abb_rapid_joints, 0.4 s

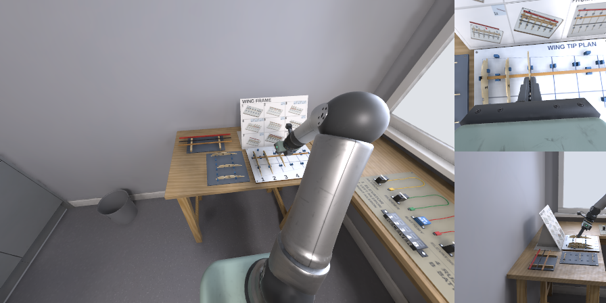R joints 32 28 6 109 33 20 123, 581 -223 919, 49 1 -87, 1 -100 0, 2. Torso joints 485. Base. Camera 15 139 1501, 72 -9 -69, -12 -99 0
MoveAbsJ [32.2,28.4,5.9,108.8,33.4,19.6,122.5], vmax, fine, tool0;
g_MoveTo 1.8;
Set_torso [485.1];
Set_base [0.0,0.0,0.0];

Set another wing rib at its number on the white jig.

MoveAbsJ [32.2,28.7,5.8,109.0,33.7,19.1,122.6], vmax, fine, tool0;
g_MoveTo 0.0;
